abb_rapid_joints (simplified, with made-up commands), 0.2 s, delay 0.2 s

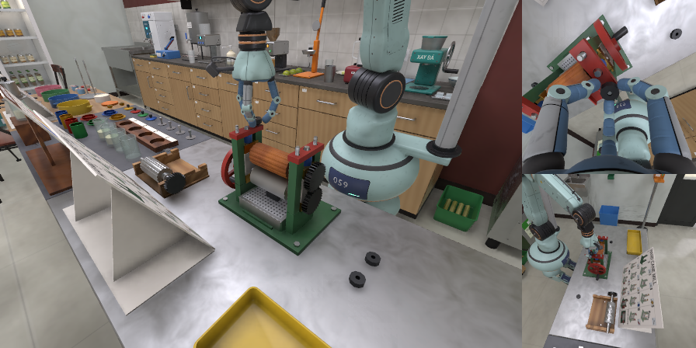R joints 22 -2 112 5 61 130, 341 -133 228, -1 1 -100, -90 -43 0, 30, tips 0 -23 147, 20 11 147, -20 12 147. Torso joints 208. Base. Camera 751 278 424, -61 -59 -52, -69 72 -1
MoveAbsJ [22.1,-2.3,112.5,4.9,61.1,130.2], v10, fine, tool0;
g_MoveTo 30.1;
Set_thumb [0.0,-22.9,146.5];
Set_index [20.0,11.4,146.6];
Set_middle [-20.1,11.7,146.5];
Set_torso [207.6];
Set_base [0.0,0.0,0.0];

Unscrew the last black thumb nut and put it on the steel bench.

MoveAbsJ [22.1,-2.4,112.5,4.8,61.1,154.2], v10, fine, tool0;
g_MoveTo 10.5;
Set_thumb [0.0,-19.4,146.6];
Set_index [16.1,9.4,146.6];
Set_middle [-14.7,8.9,146.5];
Set_base [0.0,-0.2,0.0];
